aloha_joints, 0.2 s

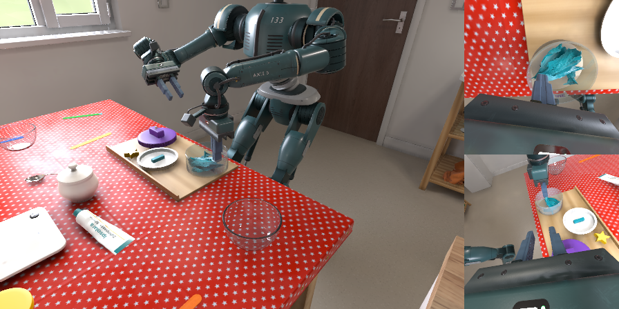R joints 55 34 -45 93 -84 69 -40, 518 -45 910, 10 82 -57, 99 -13 -1, 30. L joints 90 29 -100 66 94 -81 -161, 580 202 803, 0 1 -100, -31 -95 -1, 0. Torso joints 288. Base. Camera 1056 683 1196, -65 -58 -50, -67 74 0
[1.570, 0.504, -1.752, 1.149, 1.642, -1.413, -2.812, 0.00, 0.964, 0.594, -0.792, 1.631, -1.467, 1.197, -0.694, 0.27, 0.288, 0.000, 0.000, 0.000]

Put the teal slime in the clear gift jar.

[1.569, 0.501, -1.752, 1.150, 1.641, -1.412, -2.809, 0.01, 0.964, 0.594, -0.792, 1.631, -1.467, 1.197, -0.694, 0.27, 0.288, 0.000, 0.000, 0.000]
